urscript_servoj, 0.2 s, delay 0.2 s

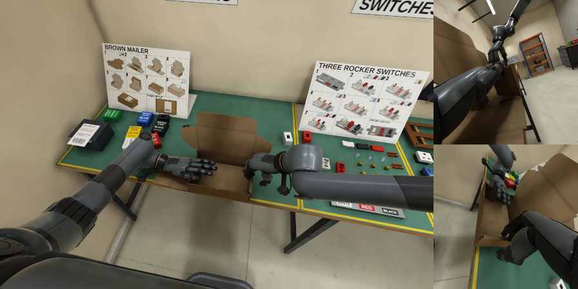R joints 62 62 -98 117 41 -26 33, 469 -63 903, -1 -2 -100, 50 87 -2, 30, tips 17 23 123, 26 71 125, 6 67 122, -15 71 121. L joints 19 29 -18 60 112 -86 -89, 457 155 822, -22 -63 -75, -19 78 -60, 27, tips 57 -104 74, 33 -142 96, 6 -153 101, -22 -144 95. Torso joints 766. Base. Head 10 52. Camera 120 13 1514, 61 11 -79, 17 -98 0
servoj([1.0738, 1.0807, -1.7049, 2.0457, 0.7208, -0.4529, 0.5738]) # right
rq_move(176) # right
set_thumb([0.017, 0.023, 0.123]) # right
set_index([0.026, 0.071, 0.125]) # right
set_middle([0.006, 0.067, 0.122]) # right
set_ring([-0.015, 0.071, 0.121]) # right
servoj([0.3230, 0.5131, -0.3086, 1.0498, 1.9565, -1.4962, -1.5460]) # left
rq_move(182) # left
set_thumb([0.057, -0.104, 0.074]) # left
set_index([0.033, -0.142, 0.096]) # left
set_middle([0.006, -0.153, 0.101]) # left
set_ring([-0.022, -0.144, 0.095]) # left
set_torso([0.766])
set_base([0.000, 0.000, 0.0000])
set_head([0.1747, 0.9067])

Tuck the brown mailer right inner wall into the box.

servoj([1.0939, 1.0742, -1.7053, 2.0607, 0.7491, -0.4981, 0.5889]) # right
rq_move(121) # right
set_thumb([0.017, 0.013, 0.123]) # right
set_index([0.027, 0.080, 0.125]) # right
set_middle([0.006, 0.087, 0.127]) # right
set_ring([-0.016, 0.080, 0.121]) # right
servoj([0.2993, 0.5383, -0.2998, 1.1153, 1.9595, -1.4907, -1.5093]) # left
rq_move(180) # left
set_thumb([0.059, -0.103, 0.074]) # left
set_index([0.033, -0.142, 0.097]) # left
set_middle([0.006, -0.152, 0.102]) # left
set_ring([-0.021, -0.142, 0.100]) # left
set_torso([0.765])
set_base([0.000, 0.000, -0.0002])
